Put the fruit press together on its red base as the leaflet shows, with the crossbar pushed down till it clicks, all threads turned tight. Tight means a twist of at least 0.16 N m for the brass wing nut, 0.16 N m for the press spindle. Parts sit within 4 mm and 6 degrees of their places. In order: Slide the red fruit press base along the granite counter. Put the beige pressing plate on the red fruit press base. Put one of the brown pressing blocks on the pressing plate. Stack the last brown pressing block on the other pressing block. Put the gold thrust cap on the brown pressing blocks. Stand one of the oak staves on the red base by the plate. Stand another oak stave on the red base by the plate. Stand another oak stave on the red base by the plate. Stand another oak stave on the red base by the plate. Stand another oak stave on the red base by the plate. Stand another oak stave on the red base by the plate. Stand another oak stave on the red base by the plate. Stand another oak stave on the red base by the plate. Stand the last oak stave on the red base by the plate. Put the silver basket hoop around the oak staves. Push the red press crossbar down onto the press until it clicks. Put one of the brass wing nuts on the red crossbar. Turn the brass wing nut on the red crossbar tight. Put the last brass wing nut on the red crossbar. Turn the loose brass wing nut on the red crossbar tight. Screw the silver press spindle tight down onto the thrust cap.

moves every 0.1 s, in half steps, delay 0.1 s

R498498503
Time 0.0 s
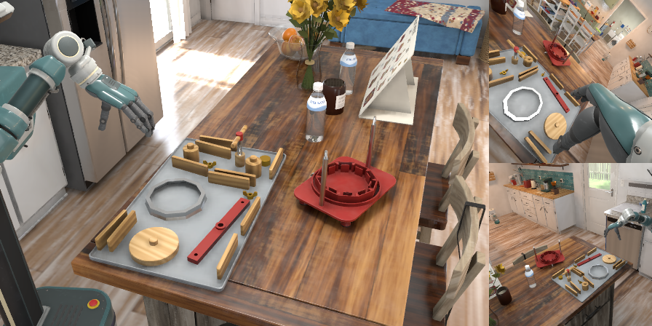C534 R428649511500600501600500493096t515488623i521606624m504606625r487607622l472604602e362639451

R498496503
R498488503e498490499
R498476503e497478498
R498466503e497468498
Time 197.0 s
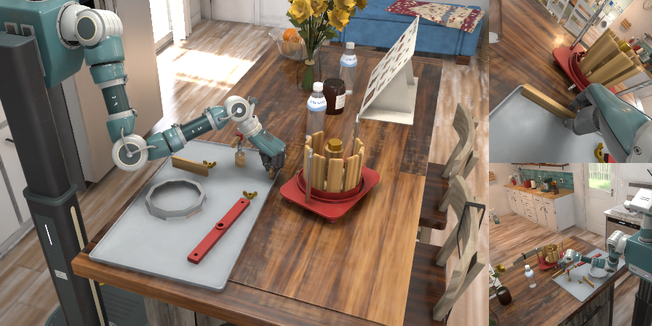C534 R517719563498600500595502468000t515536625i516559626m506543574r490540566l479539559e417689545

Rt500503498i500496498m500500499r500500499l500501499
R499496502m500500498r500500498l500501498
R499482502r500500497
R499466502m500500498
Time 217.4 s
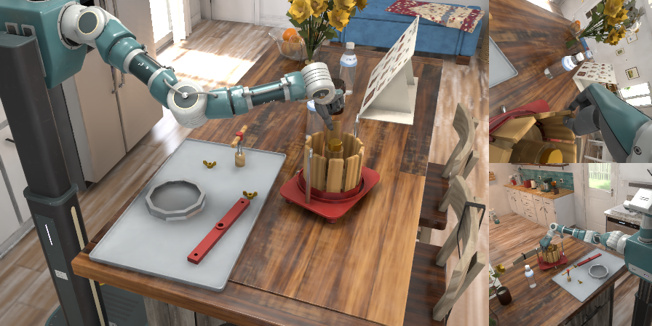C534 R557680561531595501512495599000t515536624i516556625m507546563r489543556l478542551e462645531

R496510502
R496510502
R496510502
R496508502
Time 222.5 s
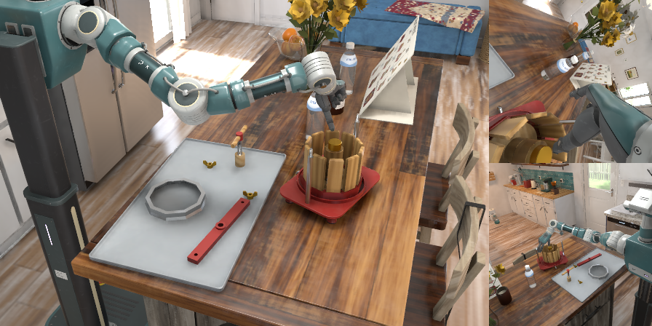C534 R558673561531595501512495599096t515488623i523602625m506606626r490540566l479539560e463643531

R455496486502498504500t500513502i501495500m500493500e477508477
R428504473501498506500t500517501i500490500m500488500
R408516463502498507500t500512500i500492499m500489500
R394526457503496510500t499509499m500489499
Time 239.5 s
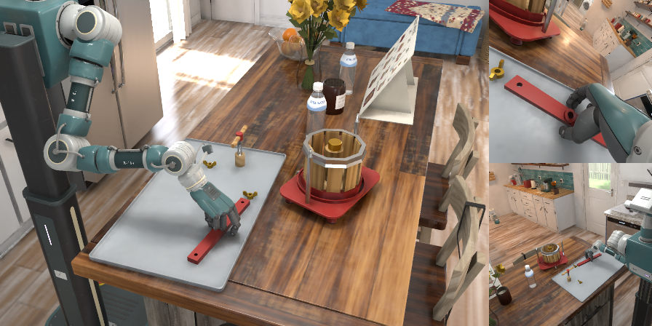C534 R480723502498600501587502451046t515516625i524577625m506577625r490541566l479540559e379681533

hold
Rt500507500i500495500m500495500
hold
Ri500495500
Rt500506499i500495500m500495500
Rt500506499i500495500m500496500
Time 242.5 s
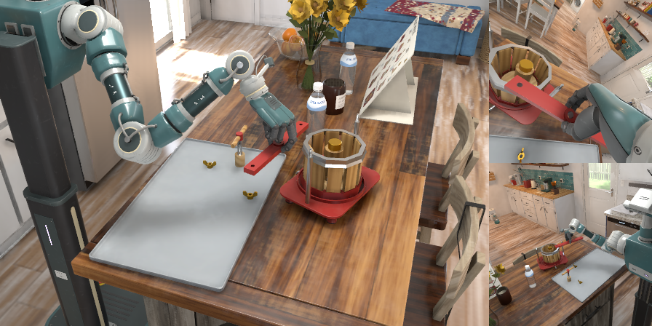C534 R523669524497600501581503442024t515526624i523566625m506566625r490543556l478542551e435663521

R588462549500506497500e592450525
R588468549500506497500e584450529
R585476550498506499500e579450535
R579484545498506499500e571452536
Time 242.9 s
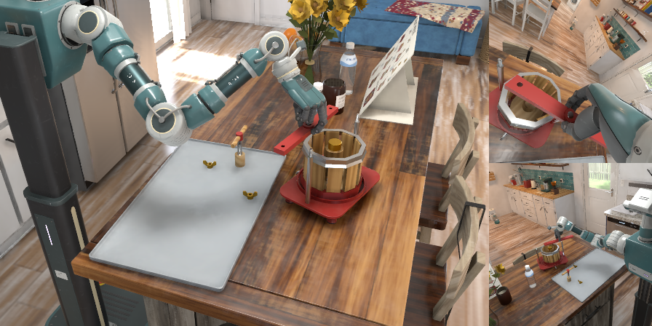C534 R543663535498600500578502438024t515526624i523565625m506566625r490543556l478542551e454653527

R570494541e559458535
R556504532501504498500e544466531
R542512524501504498500
R526516515
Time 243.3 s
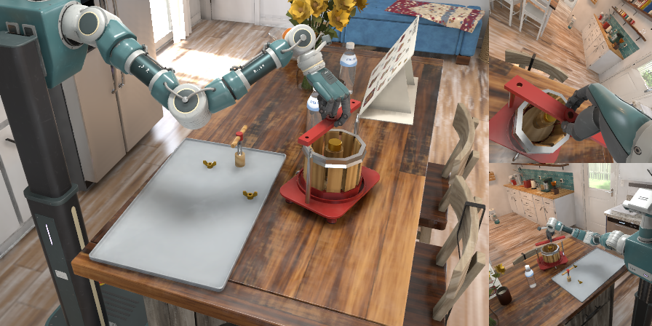C534 R557665542497600500576502435024t515526624i523565625m506566625r490543556l478542551e464645533

R511516508
R502510504
R497502500
hold
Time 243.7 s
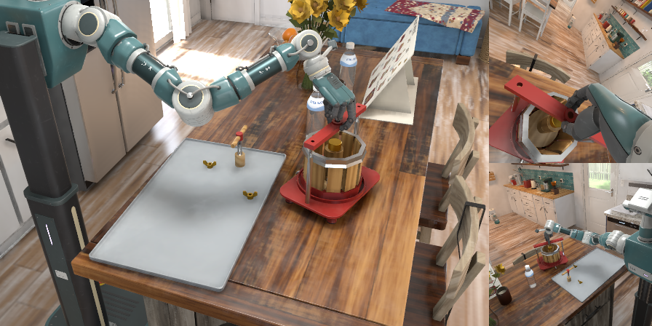C534 R559669543498600500576502435024t515526624i523565625m506566625r490543556l478542551e464646534

hold
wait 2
R494492501
R493492500
hold
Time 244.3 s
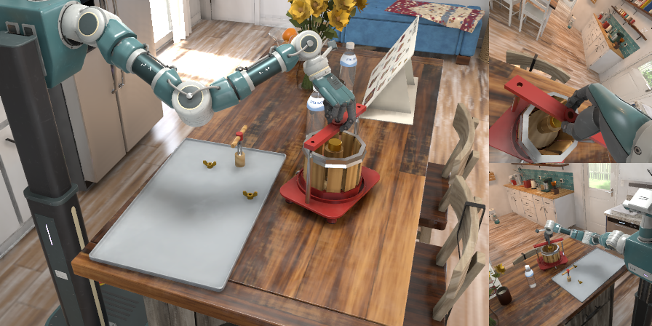C534 R559669543498600500576502435024t515526624i523565625m506566625r490543556l478542551e464646534

hold
hold
R497496500
R496498499497502500500
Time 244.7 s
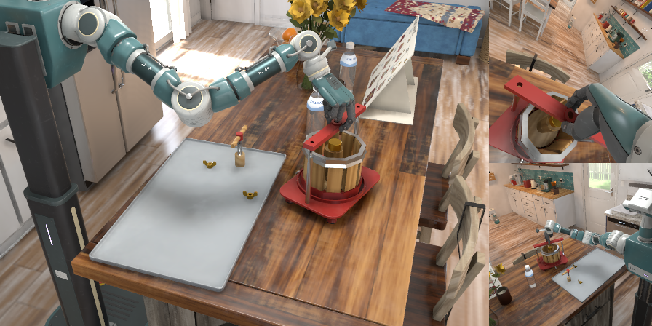C534 R559669543498600500576502435024t515526624i523565625m506566625r490543556l478542551e464646534

R494500501
R496502502499502502500
R496504502
R497502500
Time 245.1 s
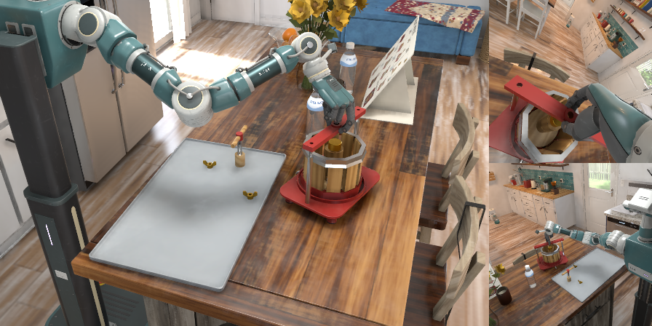C534 R558671543497600499575502434024t515526624i523565625m506566625r490543556l478542551e464646534

R496502499
R494502501
R494502501
R497502500
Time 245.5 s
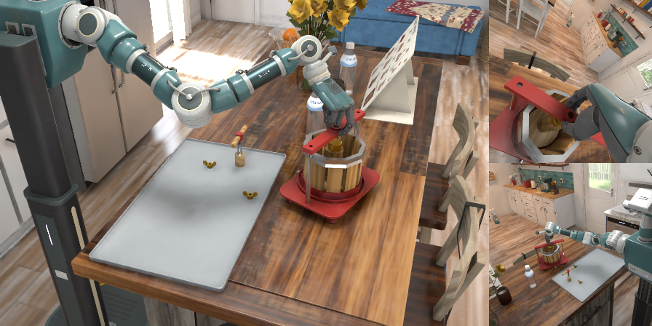C534 R558673543497600499575502434024t515526624i523565625m506566625r490543556l478542551e464647534

R497504500
R494504501
R494502501
R497502500
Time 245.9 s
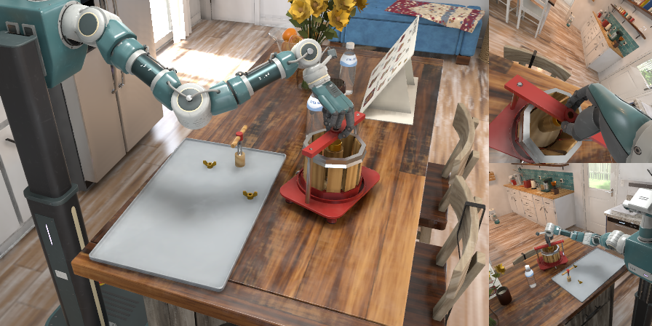C534 R558675543497600499575502434024t515526624i523565625m506566625r490543556l478542551e463648534

R497502500
R496502502
R496500502
hold
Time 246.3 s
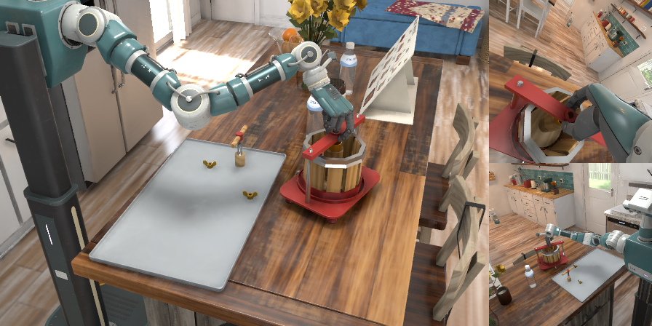C534 R558676543497600499575501434024t515526624i523565625m506566625r490543556l478542551e463648534

R496496499
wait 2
R496498499t503533487i498483494m499483492
R496502499t504534486
R496506499i498482494
R497508500
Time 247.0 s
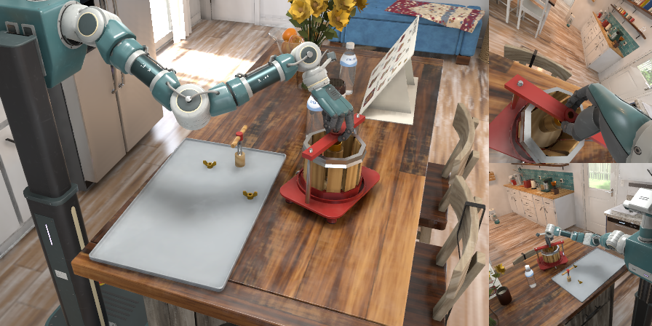C534 R558676543498600499575501434024t515527624i523565625m506566625r490543556l478542551e463648534

R497512500
R497516500
R496518499
R496522499
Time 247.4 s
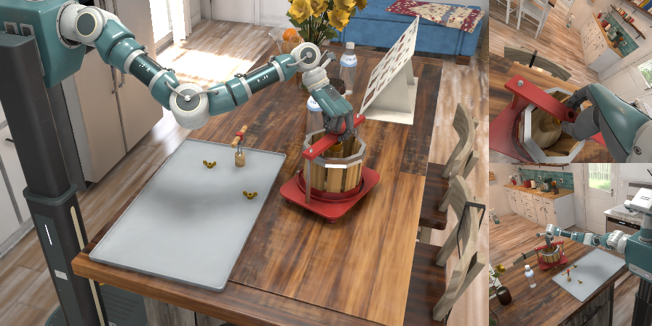C534 R558677543498600499575501434024t515527624i524565625m506565625r490543556l478542551e463648535

R496526499
R496528499
R496530499
hold
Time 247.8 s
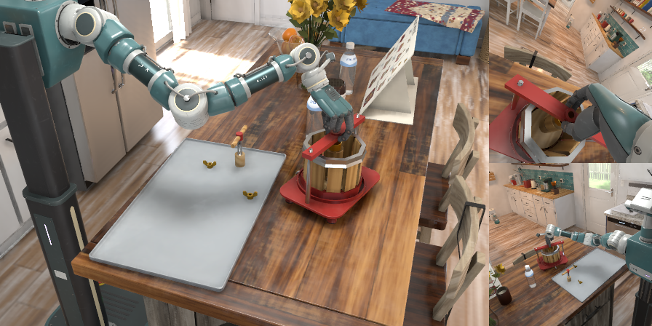C534 R558677543499600499575500434024t515527624i524565625m506565624r490543556l478542551e463649535

hold
R496516499
R496508499
R494506501e499496494
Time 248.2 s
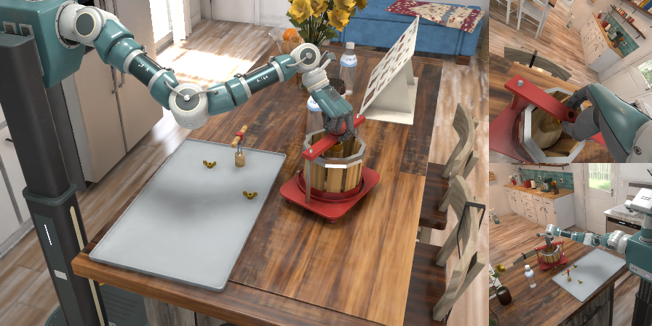C534 R558677543498600499575501434024t515526624i524565625m506565624r490543556l478542551e463648535

hold
hold
hold
R494510501t502518495i499491497m500492497
Rt500499500i500499500m500499500
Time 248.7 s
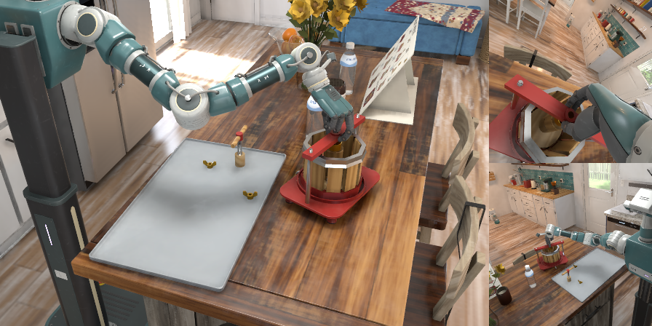C534 R558677543498600499575501434024t515526624i524565625m506566624r490543556l478542551e463648534

R494508501i500501500m500501500
R497504500t500498500i500501500m500501500
R496492502t500499500i500502500m500502500
R494476501t500498500i500503500m500502500
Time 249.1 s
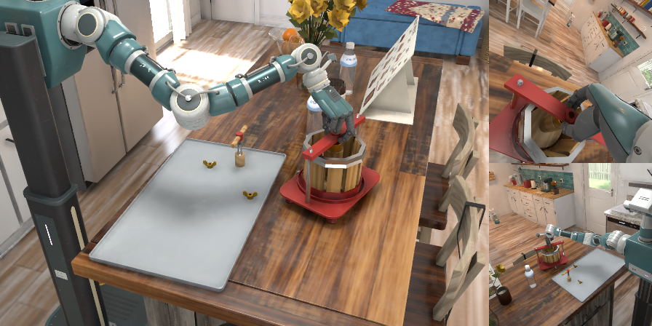C534 R558677543497600499575502434029t515524624i524568625m507568625r490543556l478542551e463648534

R494458501t500492500i500508500m500509500r500499502l500499503
R496450502t500494500m500507500r500498506
R497456500r500499505l501498506
R499470502r500499503
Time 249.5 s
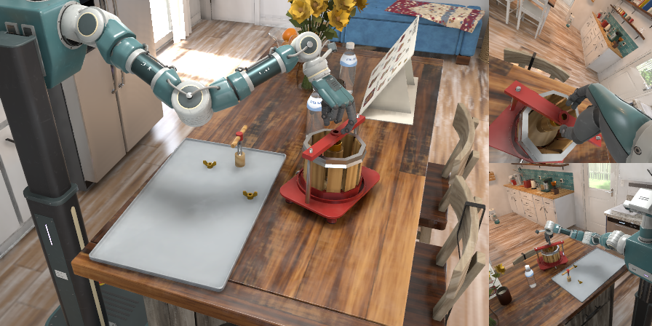C534 R558668543497600499575501434042t514518624i524575626m507575625r490541561l478540554e465645535

R497486500t501500500r500500502l500500503
R497494500r500500502l500500502
Rr500500502l500500502
Rr500500502
Rr500500502
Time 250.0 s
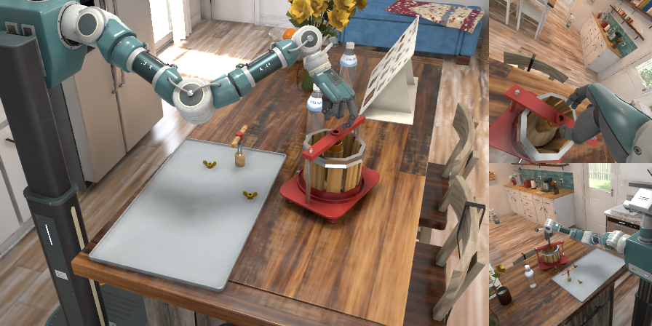C534 R558666543497600499575502434043t515518624i524576626m507575625r490541565l479539559e465644535

Rl500500501
R497500500r500499501
Rr500499501
R497500500
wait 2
R487494500500488500500t500502501i500497500m500498501
R473490499500474500500t500505501i500495500m500496501
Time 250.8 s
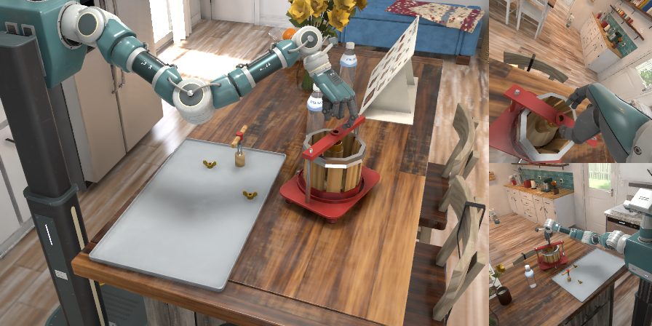C534 R558666543497600499576502435043t515518624i524575626m507575625r490540566l478539560e465645534

R457494497498460499500i500495500m500495500e461526468
R445502496498448499500t500505500i500496500m500495500e446534462
R438512493500440500500t500509498i499495499m500495498r500500499l501500499e438540463
R435518493500436500500t500502500i500499500m500499500r499500500l501500500e435540466
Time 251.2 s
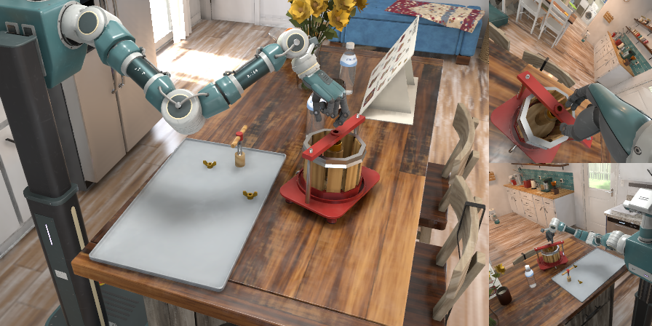C534 R549666542498600498593501463032t515523625i524570625m507570625r490540566l478539560e453653526

R435522496500436500500e436536469
R435526496500434500500r500500501e438530473
R435528496500434500500t500499500e440524477
R435532496500434500500
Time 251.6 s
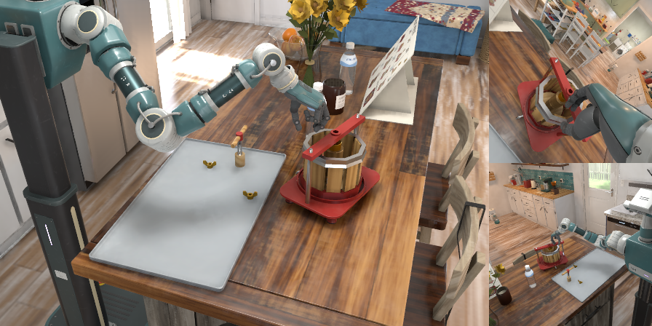C534 R535671540499600497599501512030t515525625i524569625m507569625r490540566l479539560e439660520

R435536496500434500500
R435538496502434501500
R437542497500434503500
R437548497499434502500
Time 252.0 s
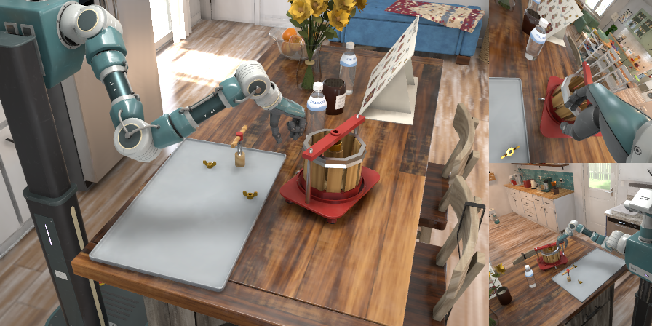C534 R521678539500600498581501558030t515525624i524569625m507569625r490540566l479539560e428663516

R437556497499434502500
R435562496499434502500
R437574497499434502500
R440588497499438502500
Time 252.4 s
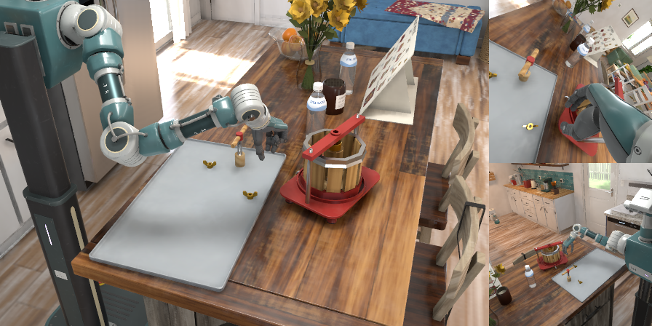C534 R508691538501600498544501590030t515525624i524569625m507569625r490540566l479539560e421664515

R456596499500454500500
R472594501500470500500
R486572502499486502500
R496548502499496502500
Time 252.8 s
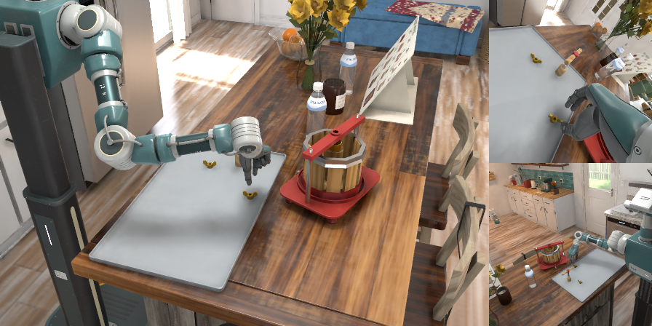C534 R499711537501600499514501599030t515525624i524569625m507570625r490540566l479539560e418668517

R499522502
R498506503
hold
hold
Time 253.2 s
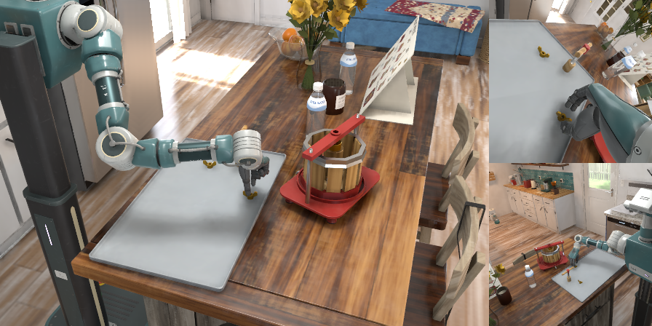C534 R499715537501600499514501599030t515525624i524569625m507570625r490540566l479539560e418669518

hold
hold
R500498503
R502498504
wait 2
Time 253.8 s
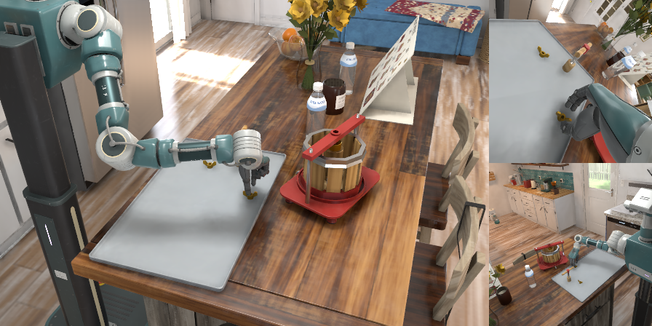C534 R499715537501600499514501599030t515525624i524569625m507570625r490540566l479539560e419669518

hold
R499512504502498501500
R500524503502498504500
R500528503
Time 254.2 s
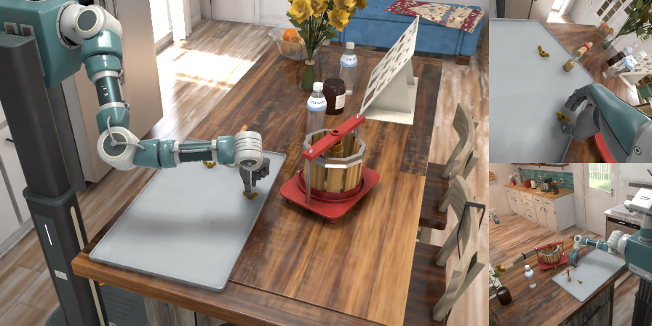C534 R499718537499600500513501599030t515525624i524569625m507570625r490540566l479539560e420669519

R500526503
R498522503500500500500
R498514503
hold
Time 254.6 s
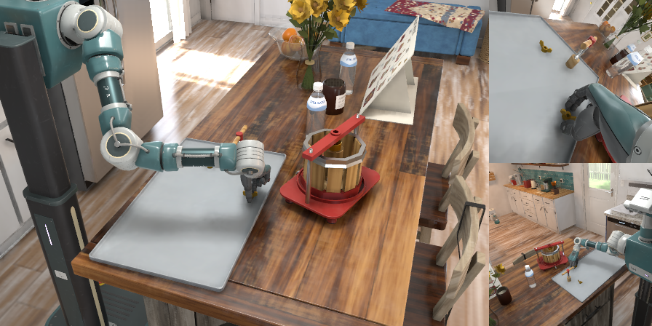C534 R500722537499600500513500599030t515525624i524569625m507570625r490540566l479539560e420670520

R499504502
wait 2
Rt500505500i500495500m500495500
hold
Ri500494500m500495500
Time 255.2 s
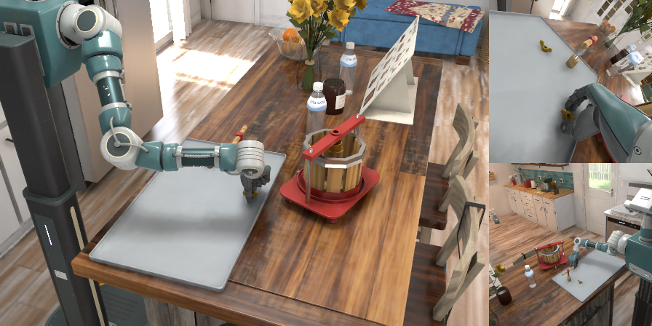C534 R500722537499600500513500599027t515525625i524568626m507567625r490540566l479539560e421670520

Rt500506500i500494500m500495500
Ri500494500m500495500
Rt499506500i500494500m500495500
Rt499508499i500494500m500494500
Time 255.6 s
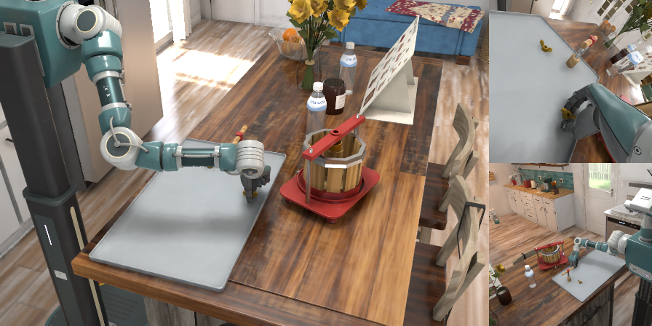C534 R500722537499600499513501599018t516527625i524560626m507561625r490540566l479539560e421670520

Rt500508499i500494500m500495500
Rt500509499i500494500m500494500
Rt500507498i499497499m500498499
R498506503t501515495i498495497m499495497r500501498l500500498
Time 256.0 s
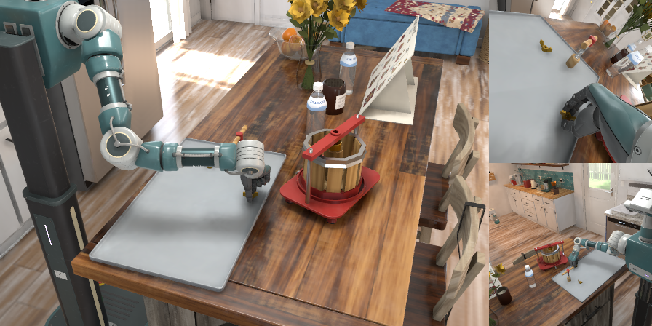C534 R500722537499600499513501599011t515529626i525555626m507556626r490540566l479539560e421670520

Rt502523492i497492496m499493495r500500497
R498492503t502524492i498491496m499491495l500500497
R498468506i498490496r500500497
R504434501500504500500t502521493m499490495r500500497l501500498
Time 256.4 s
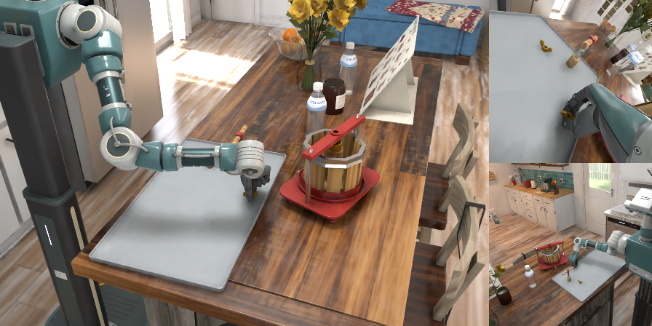C534 R500720537499600500513501599008t514533624i524555625m506557625r490540563l479539557e420669519

R515404494500510500500r500500497l501501498
R531388489500518500500r500500497l501501498
R549386482500526500500
R564388476502532501500t504520493r500500497l500500498
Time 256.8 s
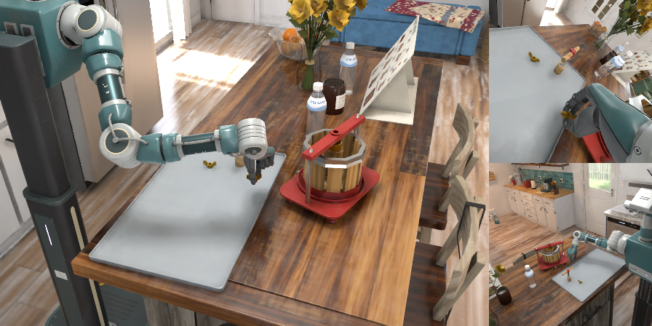C534 R505700535499600499523501597008t514533624i524555625m505557625r491540560l479540555e425662515

R572392472502536501500
R576398470500540500500
R578404467500544500500r499501498l500501498
R582414465501546498500e569456515
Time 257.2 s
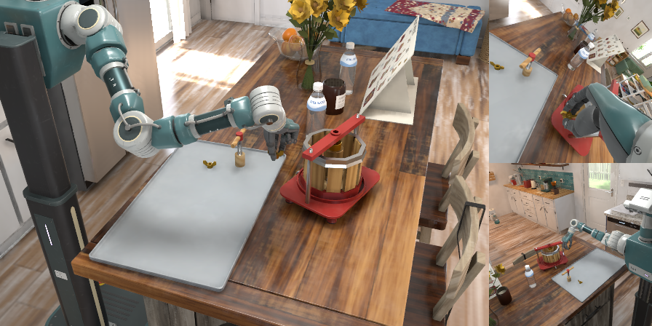C534 R521678528498600501549500587008t514533624i524555625m505557625r491540558l479540553e438651513

R585432464498546499500e572464527
R571466473498538499500r500502499l500501499
R544504486498524499500
R518520493498512499500
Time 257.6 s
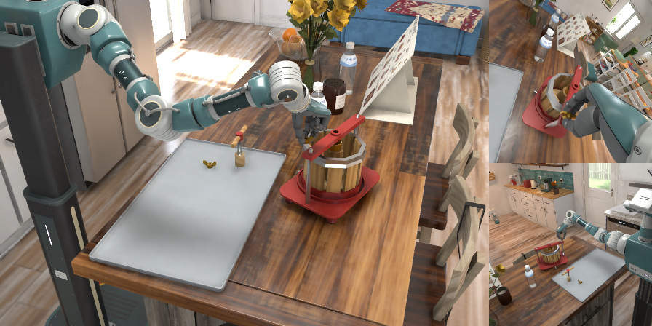C534 R538666521498600502573500568008t514533624i524555625m505557625r490542556l478542551e448646518

hold
R497502500
hold
hold
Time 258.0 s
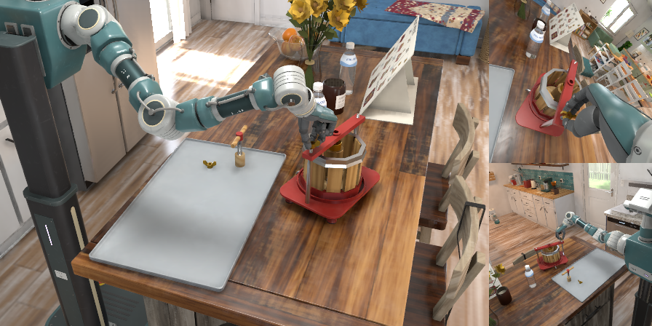C534 R539669520499600501575500566008t514533624i524555625m505557625r490542556l478542551e448646518

hold
hold
R496500505
hold
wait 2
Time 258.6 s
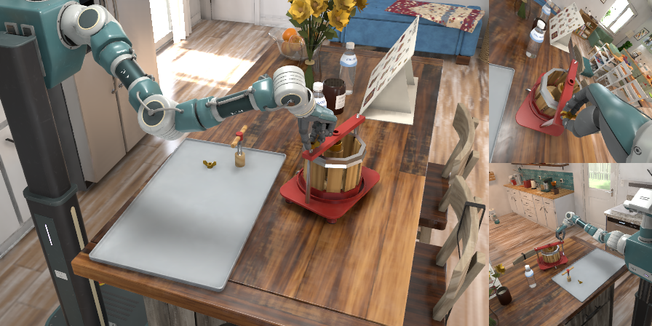C534 R539669520499600501575500566008t514533624i524555625m505557625r490542556l478542551e448647518

R496500505497500500500
R496502509495500504500
R497504510495500504500
R497504508496500502500i497489495
R498504503
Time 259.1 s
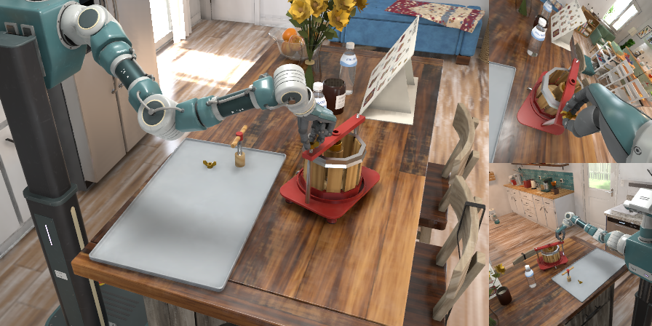C534 R539670521497600498575504566008t514533624i524555625m505557625r490542556l478542551e448646518

R498504503
R498506503
R498506503
R498508503
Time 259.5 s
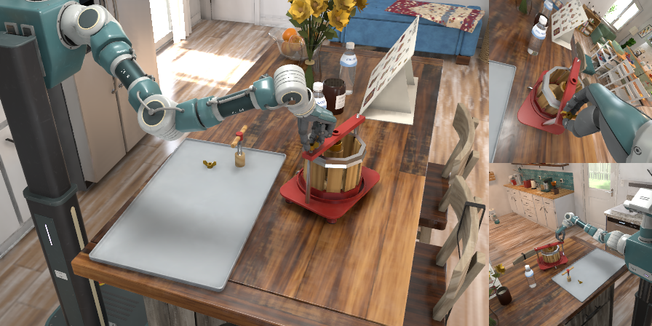C534 R539671521497600498575504566008t514533624i523555625m505557625r490542556l478542551e448647518

R496506505
R496504505
hold
R496498505
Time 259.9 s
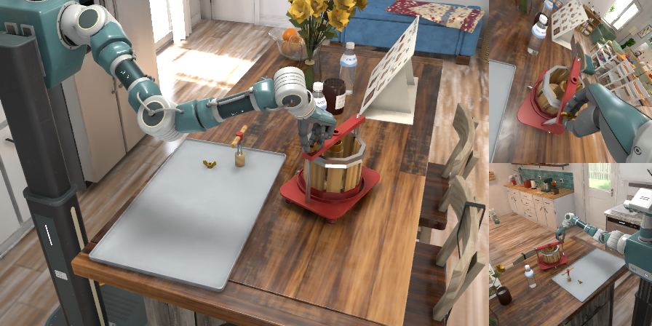C534 R539672521497600498575504566008t514532624i523554625m505556625r490542556l478542551e448647518

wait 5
Rt502512497i499495498m500494498
Rt500501500i500499500m500499500
Rt500499500i500501500m500501500
Rt500499500i500502500m500502500
Rt501499500i500502500m500502500
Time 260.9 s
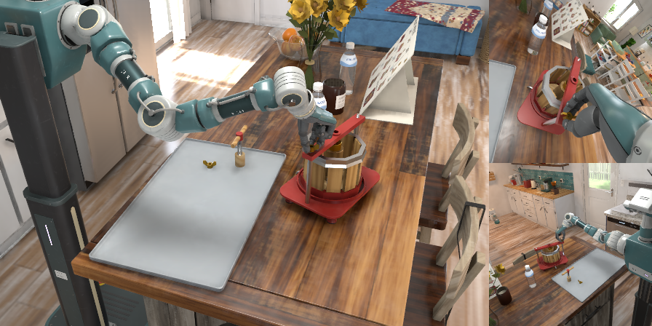C534 R539672521497600498575504566011t513530625i523556625m505558625r490542556l478542551e448647518

Rt501498500i500503500m500503500
Rt501493499i500510500m500509499r500498502l500499501
Rt501489499i500515500m501515499r500498506l501498505
Rt501492499m501512500r500499505l500498504
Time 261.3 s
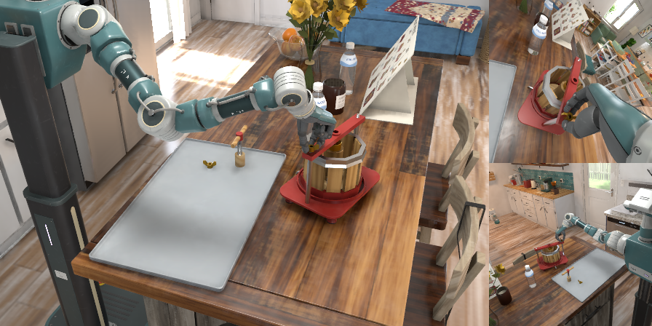C534 R539672521497600498575504566022t514526624i523562625m505564625r490541557l478542551e448647518

Rt501496500i501508500r500499504l501498504
Rr500500502l500499504
Rr500500502l501499504
R497494498504500495500r500500502l500500503
